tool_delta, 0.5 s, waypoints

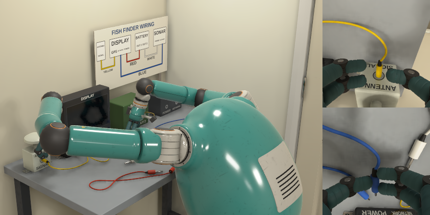R -119 838 1846, -25 96 -12, -24 -19 -95, 5, tips 0 -14 129, 12 9 130, -12 9 131. L -399 794 1608, -14 97 22, -64 9 -77, 25, tips 0 21 130, 12 -21 131, -12 -20 130. Base. Camera 869, 0 35 94, 100 -1 0

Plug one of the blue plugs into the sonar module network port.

R503489490502499504495t500511493i500492496m500491495 L500500501500500502499t500500500i500500499m500499500 B500500500
